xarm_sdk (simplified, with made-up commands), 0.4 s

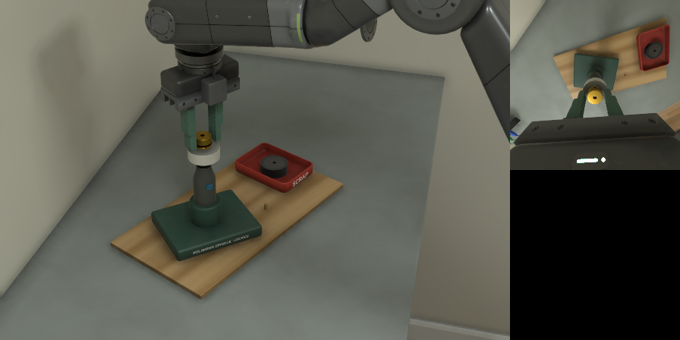R 683 -196 188, 0 0 -100, -61 -79 0, 35. Camera 356 798 828, 20 -81 -56, -97 -24 0
arm.set_servo_cartesian([682.5, -196.3, 188.2, -179.9, 0.2, -37.7])
arm.set_gripper_position(269)

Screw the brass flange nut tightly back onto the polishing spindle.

arm.set_servo_cartesian([682.4, -196.4, 188.2, -179.8, 0.3, -24.3])
arm.set_gripper_position(0)
